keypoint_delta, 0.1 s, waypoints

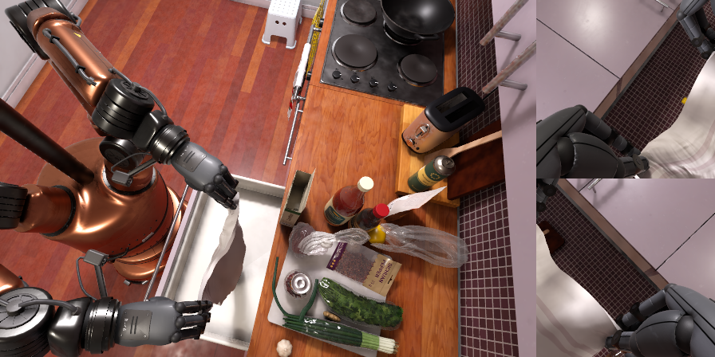R -72 494 -16, 60 80 6, 80 -59 -6, 0, tips 13 34 106, 18 45 106, 3 41 107, -10 38 102. L -38 474 145, 53 79 -31, -63 61 47, 0, tips 15 -32 105, 14 -45 106, 5 -38 53, -9 -36 47. Camera 1833, 5 93 37, 100 -6 0

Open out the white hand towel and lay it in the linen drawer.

R514498498516490479514488480t502522492i498487495m501491495r500500500 L516512486510498512519491515t499481492i503519492m500500500r500501501
